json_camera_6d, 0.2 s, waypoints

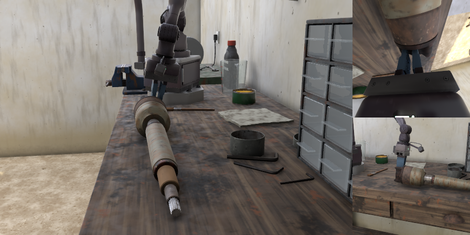R -57 -65 1024, -20 93 30, -97 -14 -21, 9. Camera 1169, -2 -97 -25
{"arm": {"position": [-0.057, -0.065, 1.024], "rotation": [0.150, 0.329, -0.933, -0.969, -0.141, -0.205], "gripper": 0.009}}

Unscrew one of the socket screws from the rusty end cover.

{"arm": {"position": [-0.054, -0.062, 1.026], "rotation": [0.152, 0.332, -0.931, -0.773, -0.546, -0.321], "gripper": 0.000}}
